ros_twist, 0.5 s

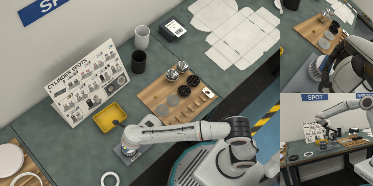R 487 219 85, 0 0 -100, 0 -100 0, 7, tips 24 46 154, 25 87 157, 9 62 105, -14 56 92, -30 55 84. Base. Camera 214 678 1566, 26 -36 -89, -76 -65 4

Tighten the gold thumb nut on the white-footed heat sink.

twist: {linear: {x: 0.003, y: -0.003, z: 0.010}, angular: {x: 0.01, y: 0.02, z: 0.72}}
gripper: {position: 0.007}
thumb: {thumb_x: 0.000, thumb_y: 0.000, thumb_z: 0.000}
index: {index_x: 0.000, index_y: 0.000, index_z: 0.000}
middle: {middle_x: 0.000, middle_y: 0.000, middle_z: 0.000}
ring: {ring_x: 0.000, ring_y: 0.000, ring_z: 0.000}
little: {little_x: 0.000, little_y: 0.000, little_z: 0.000}
cmd_vel: {linear: {x: 0.000, y: 0.000}, angular: {z: 0.000}}
